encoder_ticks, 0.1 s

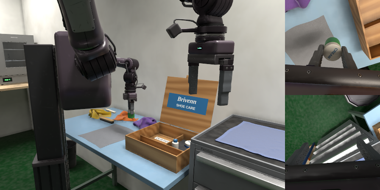R joints 21 139 -13 120 -77 46 110, 309 -438 423, 0 0 -100, 0 100 0, 110. L joints 63 86 -74 135 -83 -9 140, 302 311 166, 0 0 -100, 2 -100 0, 39. Torso joints 797. Base. Camera 28 -846 523, 28 94 -21, 96 -29 0
2291,3632,1902,3408,1174,2575,3298,110,2767,3024,1205,3586,1100,1945,3636,39,797,0,0,2048

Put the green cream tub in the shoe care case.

2290,3632,1903,3407,1174,2575,3298,110,2901,3008,1073,3580,1102,1951,3644,33,797,0,0,2048
